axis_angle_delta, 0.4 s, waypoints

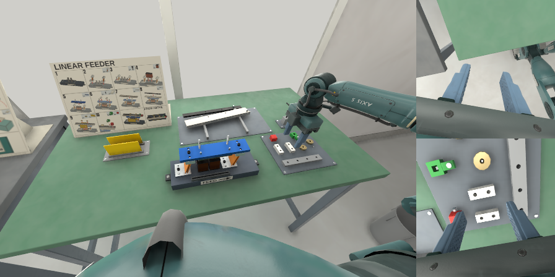R 464 -408 72, -1 1 -100, -100 -2 1, 60. L 329 413 233, 1 0 -100, -43 -90 -1, 45. Base. Head -11 45. Camera 109 -16 495, 69 -14 -71, -19 -98 0

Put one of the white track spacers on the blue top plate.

right position: 0.2 -1.6 -3.0; rotation: -0.21 -0.18 -0.96 0.9
left position: 0.0 0.0 0.0
base: 0.0 0.0 0.0
